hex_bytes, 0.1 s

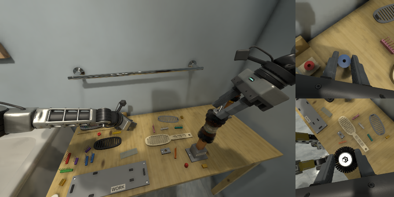R 223 210 240, -48 87 14, 28 0 96, 42. L -88 458 403, 45 74 50, 74 0 -67, 26. Base. Camera 1246, 0 58 82, 100 0 0

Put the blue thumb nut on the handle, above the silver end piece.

7B48057BC8008008009E48AB858749800800800CC3800800800
